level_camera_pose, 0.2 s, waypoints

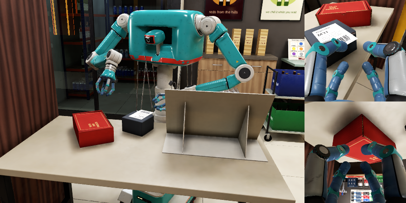R -258 382 1306, -23 82 -52, 43 -39 -81, 29, tips 0 -21 123, 21 0 123, 0 21 123, -21 0 123. L 27 436 1285, -92 22 -34, -40 -64 65, 37, tips 0 25 123, 25 0 123, 0 -25 123, -26 0 123. Base. Camera 535, 0 31 95, 100 -1 0
R436596577477582448543461419029t500500500i500500500m500500500r500500500 L507609571408522466460436565037t500500500i500500500m500500500r500500500 B500500500

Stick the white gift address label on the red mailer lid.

Ri500500501 L509611569415525454452425547037i501500499m500500499 B501500500
